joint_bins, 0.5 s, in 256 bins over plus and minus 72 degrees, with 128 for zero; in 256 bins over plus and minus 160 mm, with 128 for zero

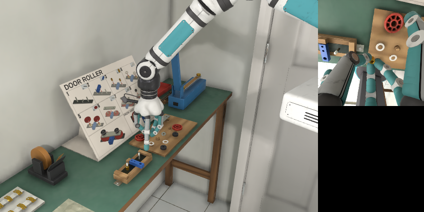R joints -32 57 82 -1 41 151, 582 320 74, 0 -1 -100, -48 -87 1, 7, tips 0 -11 147, 91 -30 144, 8 11 147, -6 8 146, -91 -30 144. Torso joints 770. Camera -153 959 665, 65 -61 -44, -68 -73 1

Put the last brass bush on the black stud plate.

116 133 120 129 131 139 0 128 128 128 128 128 128 128 128 128 128 128 128 129 128 128 128
